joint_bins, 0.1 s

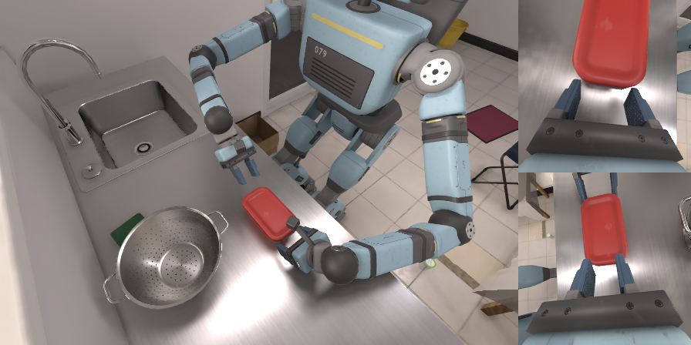R joints 75 13 -78 86 -87 55 -25, 601 132 131, -1 71 -71, 100 1 0, 34. L joints 32 44 -23 93 -86 89 -64, 599 333 49, 0 -72 -69, -100 -1 1, 70. Torso joints 306. Camera 829 483 699, -37 -48 -80, -79 61 0

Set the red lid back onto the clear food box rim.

128 118 126 118 126 126 129 94 128 129 132 126 129 132 126 216 128
